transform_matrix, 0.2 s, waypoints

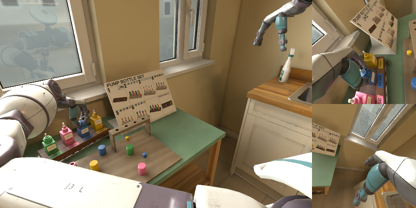R 706 -281 1320, 0 0 -100, 100 0 0, 119, tips 21 -14 152, 30 130 154, 6 130 155. L 852 593 970, 4 -1 -100, -91 41 -4, 27, tips 22 -33 153, 34 -81 154, 9 -80 154. Base. Camera 36 400 1455, 86 -21 -46, -24 -97 -2
right matrix: -0.001 1.000 -0.001 0.706 1.000 0.001 -0.001 -0.281 -0.001 -0.001 -1.000 1.320; gripper: 0.119; thumb: 0.021 -0.014 0.152; index: 0.030 0.130 0.154; middle: 0.006 0.130 0.155
left matrix: -0.414 -0.910 0.036 0.852 -0.910 0.413 -0.014 0.593 -0.002 -0.038 -0.999 0.970; gripper: 0.027; thumb: 0.022 -0.033 0.153; index: 0.034 -0.081 0.154; middle: 0.009 -0.080 0.154
base: 0.000 0.000 0.000

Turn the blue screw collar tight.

right matrix: 0.000 1.000 0.001 0.706 1.000 0.000 0.000 -0.281 0.000 0.001 -1.000 1.320
left matrix: -0.406 -0.913 0.036 0.851 -0.914 0.405 -0.014 0.593 -0.002 -0.038 -0.999 0.971; thumb: 0.022 -0.034 0.153; index: 0.034 -0.081 0.155
